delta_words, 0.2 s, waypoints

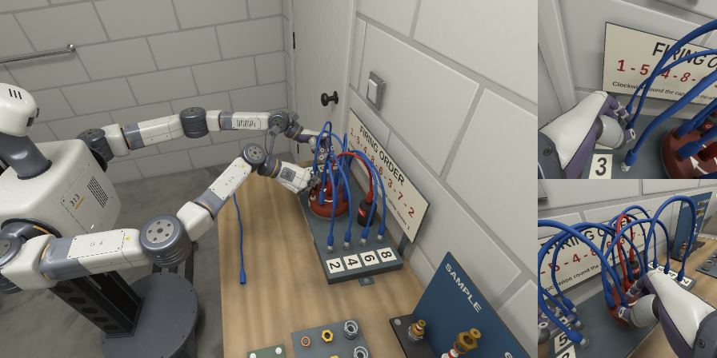R 81 619 670, 53 71 47, 70 -6 -71, 4, tips 19 35 124, 15 62 126, 7 45 63, -10 43 56, -22 42 51. L 148 649 801, 33 66 -68, -91 2 -42, 4, tips 16 -34 124, 16 -61 126, 6 -45 62, -10 -43 56, -22 -42 51. Base. Camera 1580, -7 67 74, 100 10 0

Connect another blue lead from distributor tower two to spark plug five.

R down 1 tipaway 0 open 7t499494500i500505500m500500502r500500501l500500500 L away 1 tipaway 0 open 6t500506500i500495500m500500501r500501501l500500501 B500500500
